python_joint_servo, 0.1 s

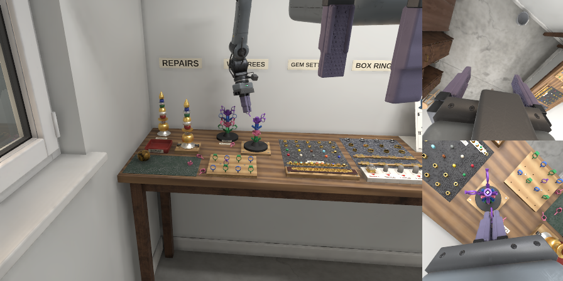R joints -38 89 -54 76 -4 36 145, -3 -625 169, -9 37 -92, 85 52 12, 8. L joints 16 123 -14 133 -70 25 129, 292 448 562, 0 0 -100, 0 -100 0, 94. Torso joints 758. Base. Camera 514 715 628, -23 -89 -39, -97 25 -1
right.servo_j([-0.672, 1.562, -0.940, 1.320, -0.071, 0.623, 2.529])
right.gripper.move(0.008)
left.servo_j([0.278, 2.141, -0.252, 2.325, -1.223, 0.437, 2.248])
left.gripper.move(0.094)
torso.move(0.758)
base.move(0.000, 0.000, 0.000)

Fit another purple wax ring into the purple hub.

right.servo_j([-0.647, 1.529, -0.926, 1.272, -0.169, 0.677, 2.511])
